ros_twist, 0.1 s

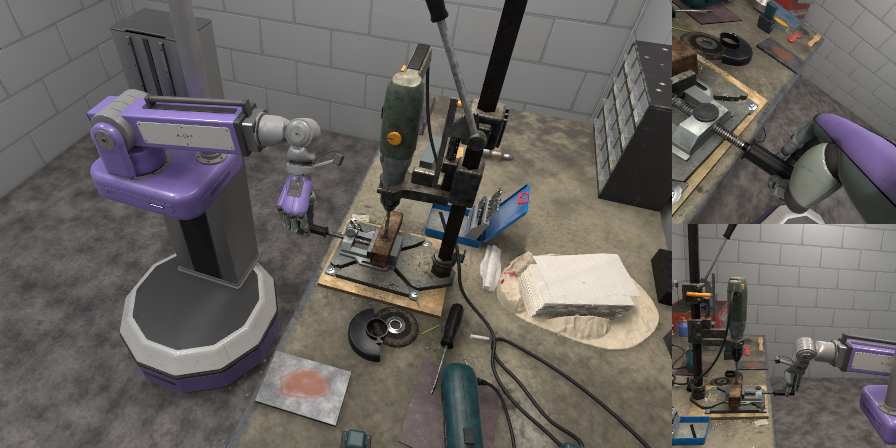R 104 527 912, -13 12 -98, 99 1 -13, 17, tips 15 32 121, 21 64 123, 4 64 123, -12 64 120, -27 60 108. Camera 840 853 1718, -67 -23 -70, -34 94 2

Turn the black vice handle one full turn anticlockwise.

twist: {linear: {x: 0.000, y: -0.004, z: 0.005}, angular: {x: -0.01, y: -0.29, z: 0.03}}
gripper: {position: 0.002}
thumb: {thumb_x: 0.000, thumb_y: 0.000, thumb_z: 0.000}
index: {index_x: 0.000, index_y: 0.000, index_z: 0.000}
middle: {middle_x: 0.000, middle_y: 0.000, middle_z: 0.000}
ring: {ring_x: 0.000, ring_y: 0.000, ring_z: 0.000}
little: {little_x: 0.000, little_y: 0.000, little_z: 0.000}
